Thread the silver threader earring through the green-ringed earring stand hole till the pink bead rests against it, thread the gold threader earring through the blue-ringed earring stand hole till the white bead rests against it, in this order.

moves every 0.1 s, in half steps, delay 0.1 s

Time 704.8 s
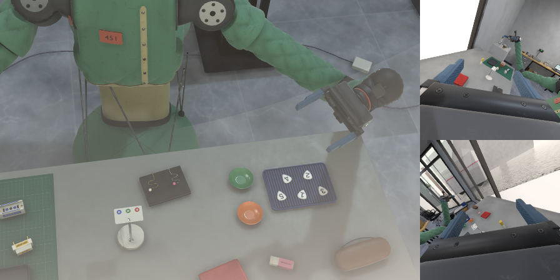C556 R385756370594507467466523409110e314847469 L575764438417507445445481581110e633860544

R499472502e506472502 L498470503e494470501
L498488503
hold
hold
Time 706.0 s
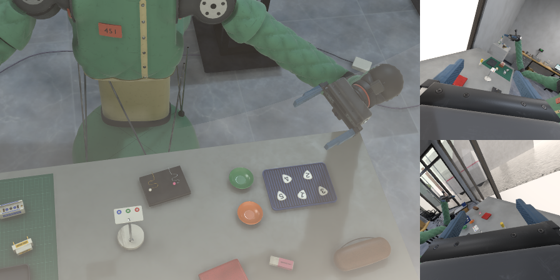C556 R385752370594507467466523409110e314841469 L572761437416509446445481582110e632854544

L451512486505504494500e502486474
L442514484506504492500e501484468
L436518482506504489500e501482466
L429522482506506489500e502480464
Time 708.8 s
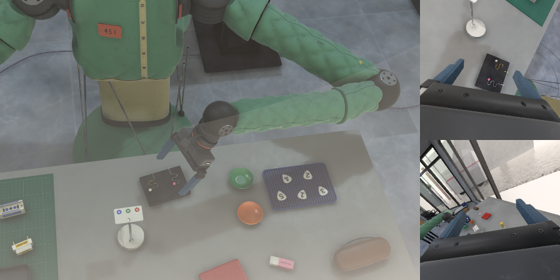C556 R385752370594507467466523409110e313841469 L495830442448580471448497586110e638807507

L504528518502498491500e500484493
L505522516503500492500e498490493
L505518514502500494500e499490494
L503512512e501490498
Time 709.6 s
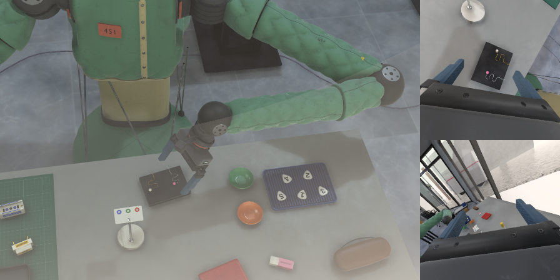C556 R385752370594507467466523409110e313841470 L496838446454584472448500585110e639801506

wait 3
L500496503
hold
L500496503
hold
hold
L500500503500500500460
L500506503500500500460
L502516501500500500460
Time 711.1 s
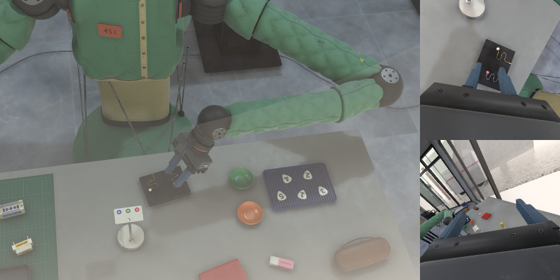C556 R385752370594507467466523409110e313841470 L496843446454584472448500585030e639804507

L500516503
L500512500
L500512500
L500508503
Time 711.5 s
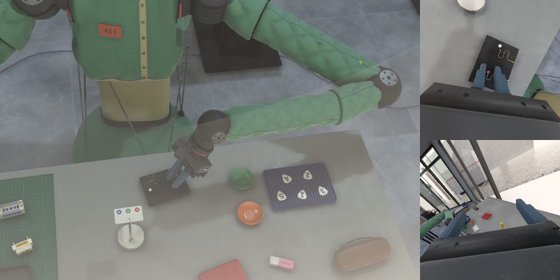C556 R385752370594507467466523409110e313841470 L496847446454584472448500585019e639806508

L500504503
hold
hold
L500498503500500500488
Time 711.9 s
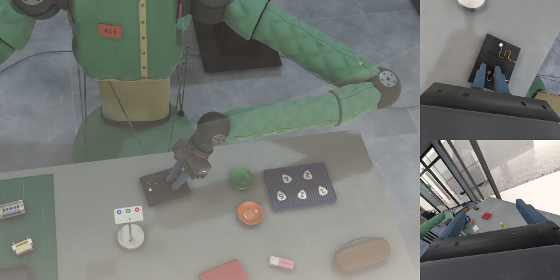C556 R385752370594507467466523409110e313841470 L496849446454584472448500585019e639807508

hold
hold
hold
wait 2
L502488501500500500497
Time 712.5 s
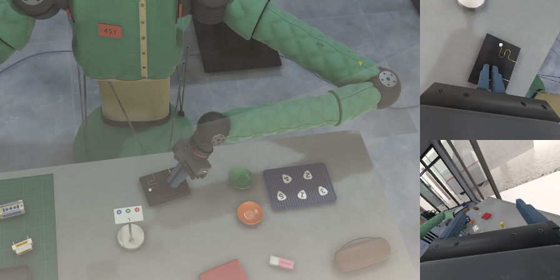C556 R385752370594507467466523409110e313841470 L496849446454584472448500585007e639807508

L502472501
L499442502e500474487
L499414502499502502500e496460485
L499394502499504502500e501454486
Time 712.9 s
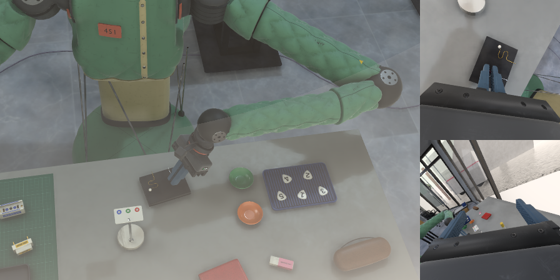C556 R385752370594507467466523409110e313841470 L496841446454584472448500585006e639801506

L500390503499506502500
L499386502499506502500
L497388498499506502500
L492388491499508502500
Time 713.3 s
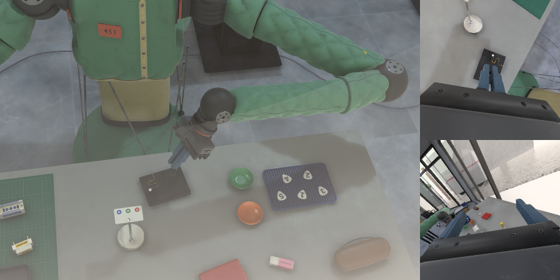C556 R385752370594507467466523409110e313841469 L496821446452583473451500587006e639794505

L486390482499508502500e478458459
Re505502496 L474394471499508502500
L465400459499508502500e458466429
L457430448500508503500e450482423
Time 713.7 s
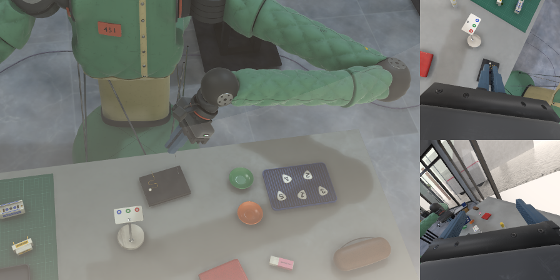C556 R385752370594507467466522409110e313841470 L493798442450583474455500589006e635785497

Re505496494 L451454439500508503500e448486426
L446482435498508503500
L445492434498508503500
L446498435498508503500
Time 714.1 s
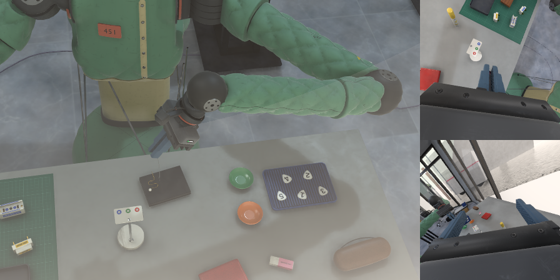C556 R384752370594507467466523409110e313841470 L482788428447582478462500592006e622782478

L451500439499506502500
L456500445499506502500
L465498454498508503500
L473502465498508503500
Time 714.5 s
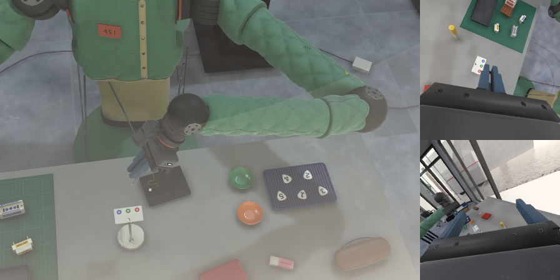C556 R384752370594507467466523409110e313841470 L471788415445581481466499594006e612784468

L482506477498506503500
L488510489499504502500
L496512495499504502500
L500512500
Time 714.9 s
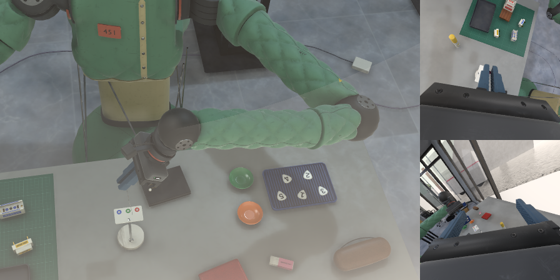C556 R384752370594507467466523409110e313841470 L468790410443580483471500596006e609786466

L503510502
hold
L503500502
hold
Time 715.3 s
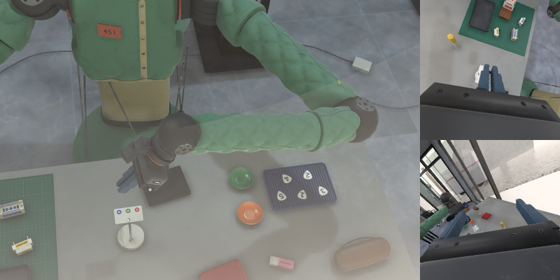C556 R384752370594507467466523409110e313841470 L468792410442580483472500596006e610787466

hold
hold
hold
hold
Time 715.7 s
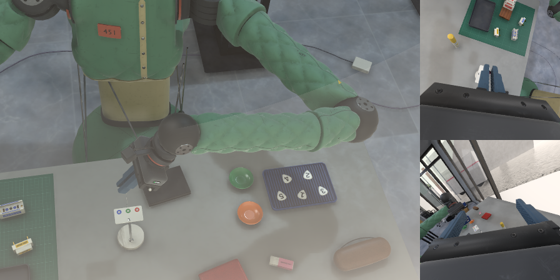C556 R384752370594507467466523409110e313841470 L468792410442580483472500596006e610787466

hold
hold
hold
hold
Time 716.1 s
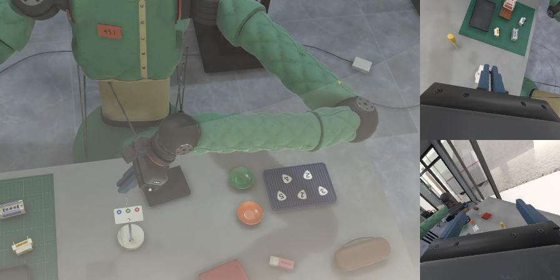C556 R384752370594507467467523409110e313841470 L468792410442580483472500596006e610787466

hold
hold
hold
hold
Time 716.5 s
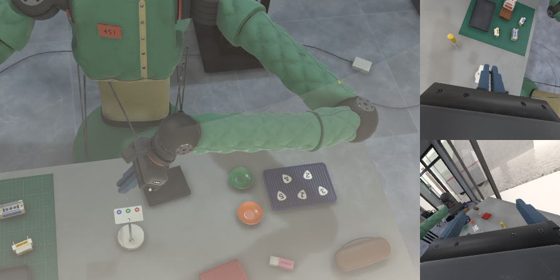C556 R384752370594507467466523409110e313841470 L468792410442580483472500596006e610787466

hold
hold
hold
hold
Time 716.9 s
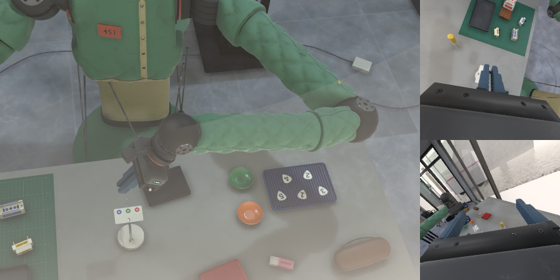C556 R384752370594507467466523409110e313841470 L468792410442580483472500596006e610787466

hold
L503498502
L503506502
L502514504e502506501
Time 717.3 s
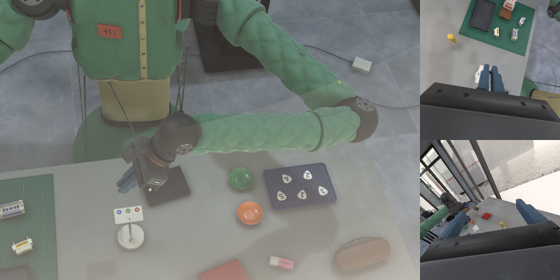C556 R384752370594507467466523409110e313841470 L468792410442580483472500596006e610787466

L502520504e502512501
L503520502
L502520501
L502516501
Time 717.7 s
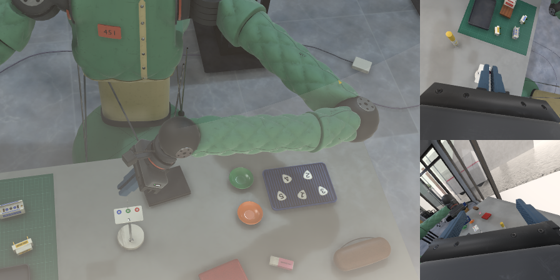C556 R384752370594507467466523409110e313841469 L468797410442580483471500596006e611789467

L500516503
L502516504
L500514503
L500514503
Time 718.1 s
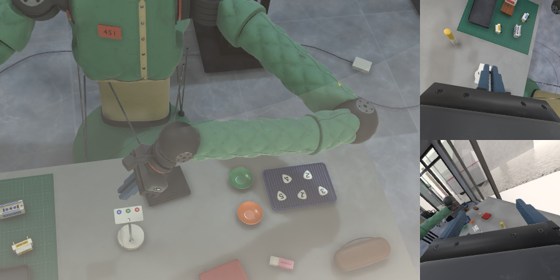C556 R384752370594507467466523409110e313841469 L468800410442580483472500596006e611791467

L500514503
L503514502
L503512502
L502514504
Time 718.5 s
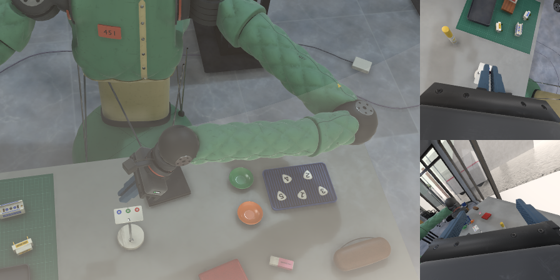C556 R384752370594507467466523409110e313841469 L468804410442580483471500596006e611793468

L500514503
L502516501
L502516501
L503518502
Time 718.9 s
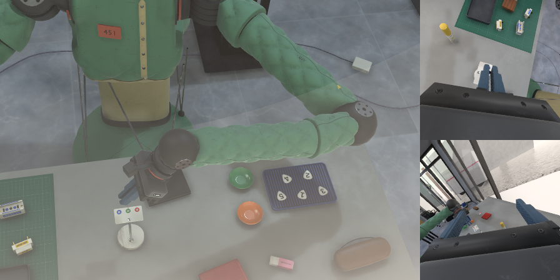C556 R384752370594507467466523409110e313841469 L468808410442580483472500596006e612795468

L502518501
L500518503
L500518503
L503518502
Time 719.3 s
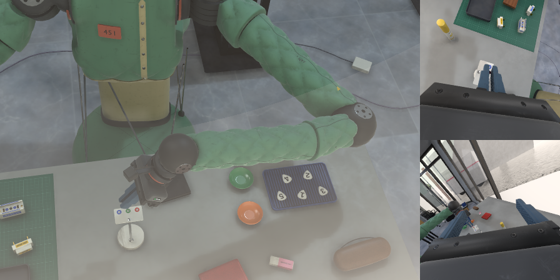C556 R384752370594507467466523409110e313841469 L468812410442580483472500596006e612797469

L503518502
L502516501
L502514501e500506500
L502512501e500506500
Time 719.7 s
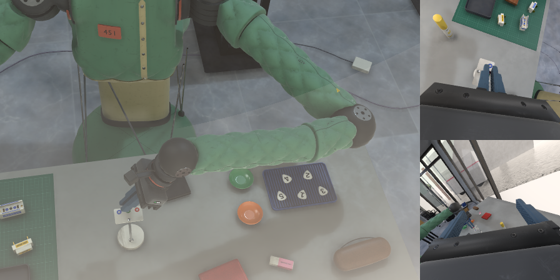C556 R384752370594507467466523409110e313841469 L468816410442580483472500596006e612799469

L502510504
L502508504
L503504502
L502502501
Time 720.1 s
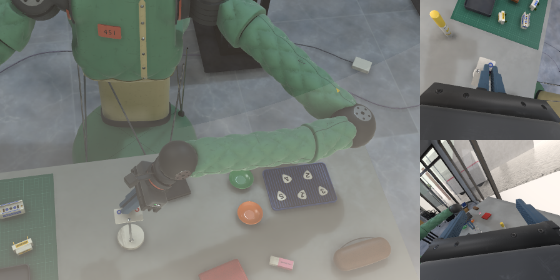C556 R384752370594507467466523409110e313841470 L468819410442580483472500596006e613800470

L502500501
hold
hold
L503498502500500500511
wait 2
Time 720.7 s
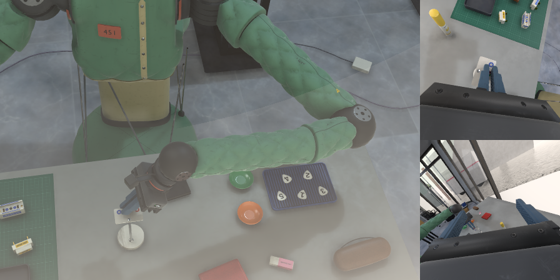C556 R384752370594507467466523409110e313841470 L468820410442580483472500596006e613800470

hold
hold
L500496503
hold
hold
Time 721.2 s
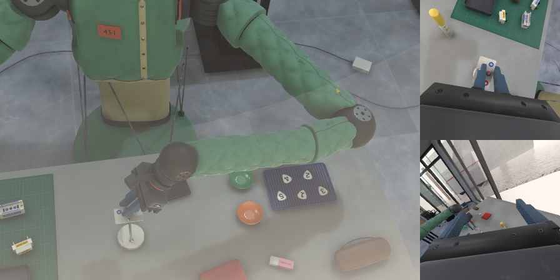C556 R384752370594507467466523409110e313841470 L468820410442580483472500596017e613800470

hold
hold
hold
hold
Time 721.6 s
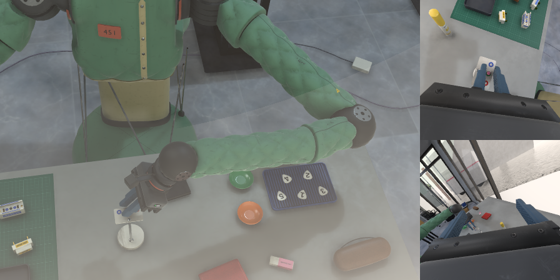C556 R384752370594507467466523409110e313841470 L468820410442580483472500596017e613800470

L502488501500500500506
L502478504
L504466511500496500500
L509460522500490500500
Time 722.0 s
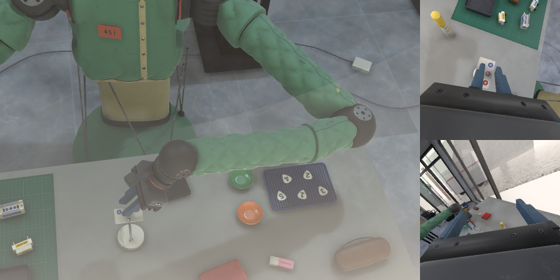C556 R384752370594507467466523409110e313841470 L468816411443580483470500596023e613798470

L517468540500482497500
L525484556500474497500
L530502567501468498500
L529516569502466497500
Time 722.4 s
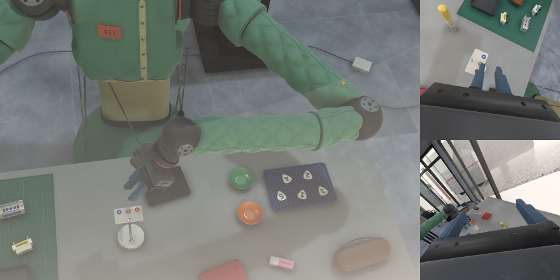C556 R384752370594507467467523409110e313841470 L472812419447581474457500590023e616795473

L529540571502466497500
L530562570502468497500e526520532
L528582566502470497500e520536530
L525588556502474497500e514544525
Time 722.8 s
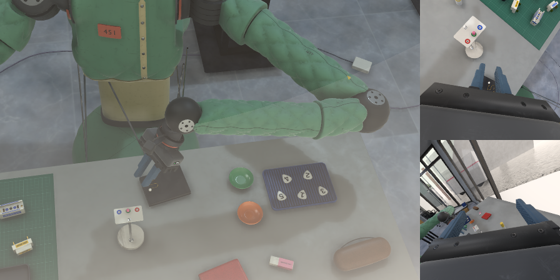C556 R384752370594507467466523409110e313841470 L478824435457582463435500576023e623798481

L516588539501482498500e506550519
L509578522501490498500e505542514
L506550509e503530510
L504528505e501520506
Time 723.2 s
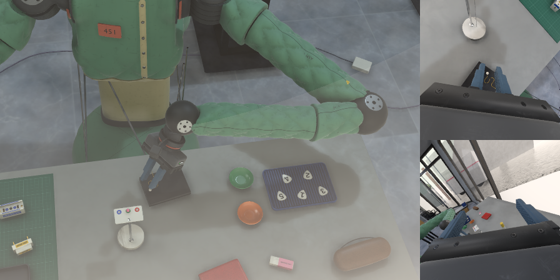C556 R384752370594507467466523409110e313841470 L480840440461583460428500570023e624804484

L500508503
L500502503
hold
hold
L502504501500500500496
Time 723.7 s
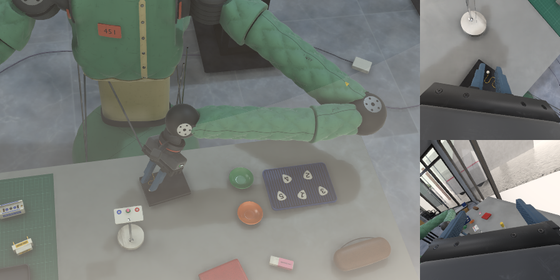C556 R384752370594507467466523409110e313841470 L480842440462583460428500570023e625807485

L502512501
L502520501
L502520501
L500518503
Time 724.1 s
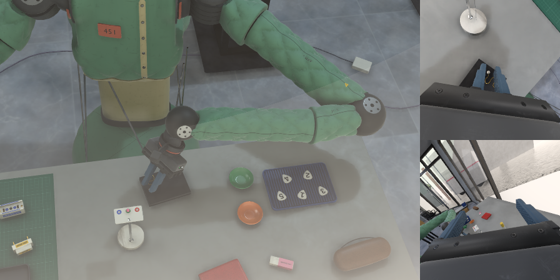C556 R384752370594507467466523409110e313841470 L480845440462583460428500570019e625808486

L500514503
L500510503
L502506501
hold
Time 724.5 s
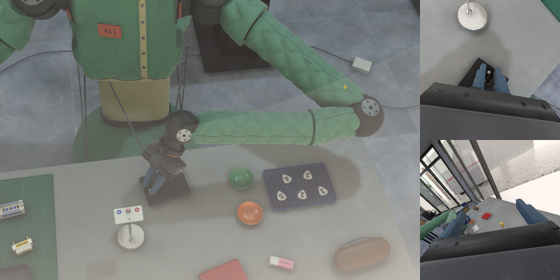C556 R384752370594507467466523409110e313841470 L480848440462583460428500570019e624811486

hold
L500496503499500502487
hold
hold
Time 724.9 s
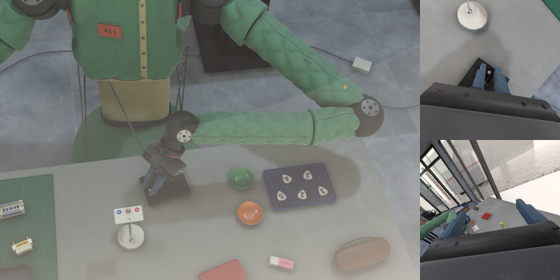C556 R384752370594507467466523409110e313841470 L480849440461583460428500570019e625811486

L502498501
hold
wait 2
L500490503
L500480503
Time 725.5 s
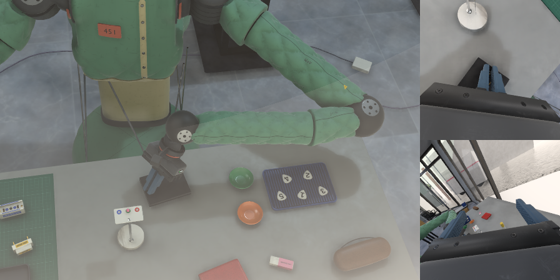C556 R384752370594507467466523409110e313841470 L480849440461583460428500570006e625811487

L502456501500502500500e499476492
L500430500500504500500e500460487
L496412495500508500500e498452483
L493402490499512502500e498448483
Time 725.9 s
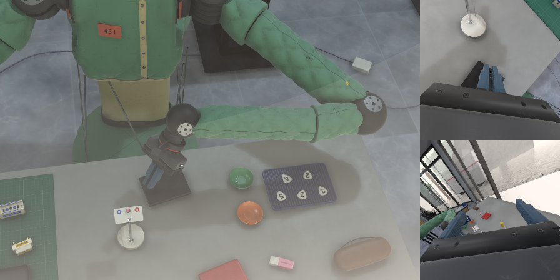C556 R384752370594507467466523409110e313841470 L480836440460583461431500572006e625803484

L490400480499514502500
L486400472499516502500
L479400462499516502500
L474402458499516502500
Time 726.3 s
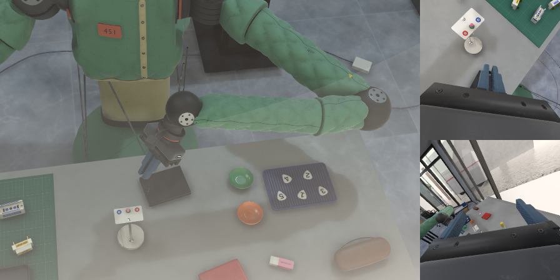C556 R384752370594507467466523409110e313841470 L477818435456582465438500578006e623795481

L471398451499516502500e467458458
L471402449499516502500e462462457
L471408449498516503500e463468460
L471418449498516503500
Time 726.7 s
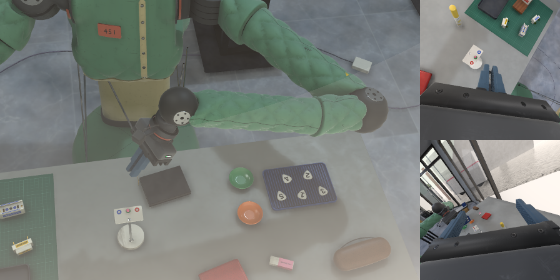C556 R384752370594507467466523409110e313841470 L470796423450582470449500586006e615784471

L473444453499516502500
L475466454499516502500
L479488462498516503500
L484496468499516504500
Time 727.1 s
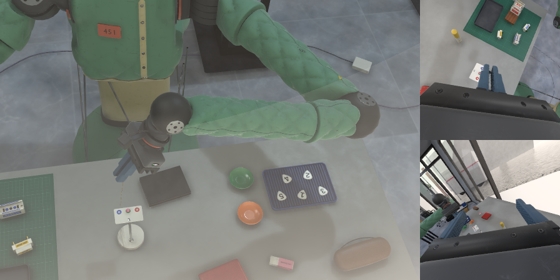C556 R384752370594507467466523409110e313841470 L465788413446581476459500591006e608782464

L488504479500516503500
L491508486499514502500
L495510494498512503500
L500510500499510502500
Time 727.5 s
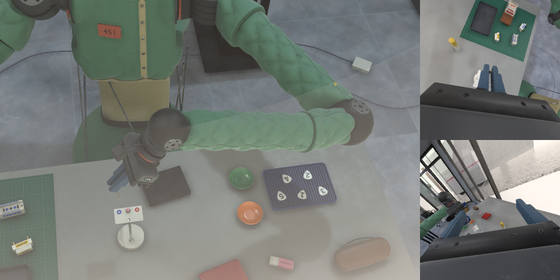C556 R384752370594507467466523409110e313841470 L463789409443580481468500595006e605785462

L503512502
L500508503
L500506503
hold
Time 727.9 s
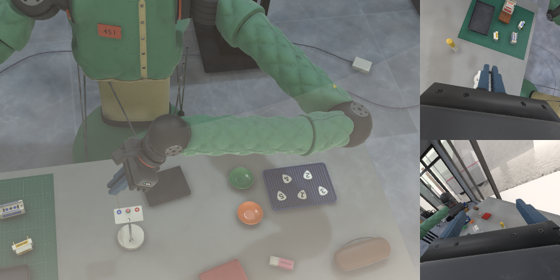C556 R384752370594507467466523409110e313841470 L462792409442580483471500596006e605787462

hold
hold
hold
hold
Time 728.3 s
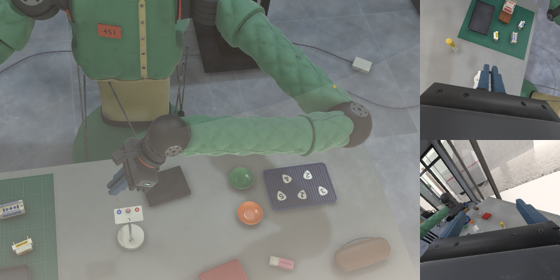C556 R384752370594507467466523409110e313841470 L462792409442580483471500596006e605788462

hold
hold
hold
hold
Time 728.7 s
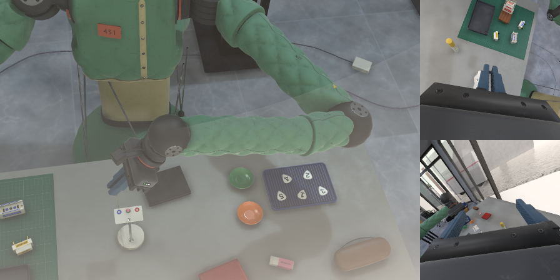C556 R384752370594507467466523409110e313841470 L462792409442580483471500596006e606788462

hold
hold
hold
hold
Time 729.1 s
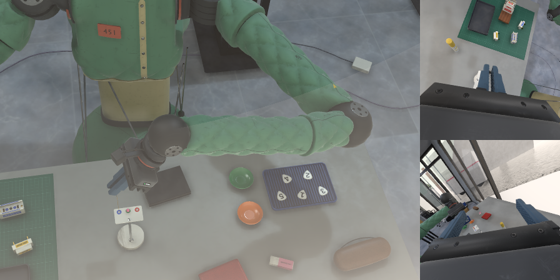C556 R384752370594507467466523409110e313841470 L462792409442580483471500596006e606788462

hold
hold
hold
hold
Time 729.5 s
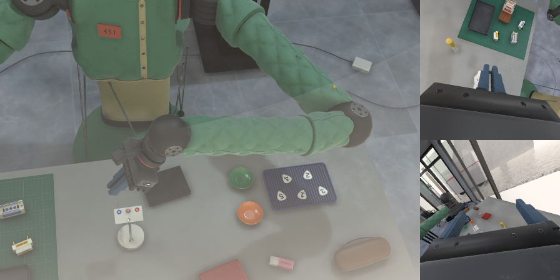C556 R384752370594507467466523409110e313841470 L462792409442580483471500596006e606788462

hold
hold
hold
hold
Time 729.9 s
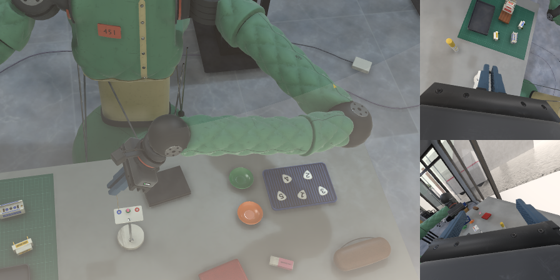C556 R384752370594507467466523409110e313841470 L462792409442580483471500596006e605788462

hold
hold
hold
hold
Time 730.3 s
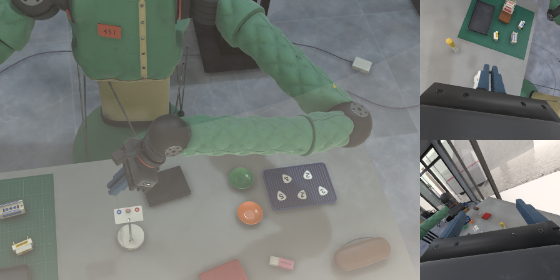C556 R384752370594507467466523409110e313841470 L462792409442580483471500596006e606788462

L502506501
L502516501
L503520502
L503520502
L502520501
